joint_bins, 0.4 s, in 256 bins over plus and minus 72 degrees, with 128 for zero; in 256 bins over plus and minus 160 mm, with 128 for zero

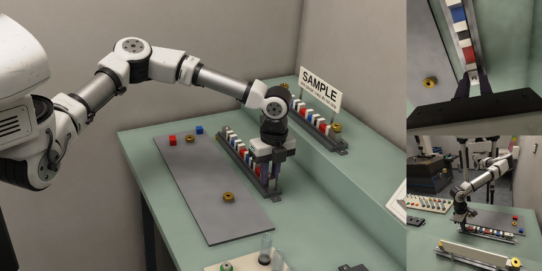R joints -25 104 104 88 76 76 -129, 783 -170 42, 1 0 -100, 94 -35 1, 20. Torso joints 631. Base. Camera 5 -752 751, 58 63 -52, 74 -67 1

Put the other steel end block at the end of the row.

128 128 128 128 128 128 128 95 128 128 128 128
